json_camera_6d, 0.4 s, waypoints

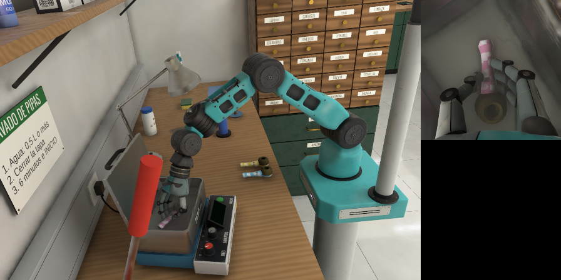R -118 226 960, -21 97 10, -79 -23 57, 14, tips 0 -17 121, 19 8 123, 0 12 123, -19 10 123. Camera 740, -9 -87 -48
{"arm": {"position": [-0.118, 0.226, 0.960], "rotation": [-0.576, -0.040, -0.817, -0.790, -0.231, 0.568], "gripper": 0.014, "thumb": [0.000, -0.017, 0.121], "index": [0.019, 0.008, 0.123], "middle": [0.000, 0.012, 0.123], "ring": [-0.019, 0.010, 0.123]}}

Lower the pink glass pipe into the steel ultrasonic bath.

{"arm": {"position": [-0.118, 0.230, 0.962], "rotation": [-0.577, -0.040, -0.816, -0.789, -0.232, 0.569], "gripper": 0.035, "thumb": [0.000, -0.030, 0.122], "index": [0.019, 0.026, 0.123], "middle": [0.000, 0.026, 0.124], "ring": [-0.019, 0.026, 0.123]}}
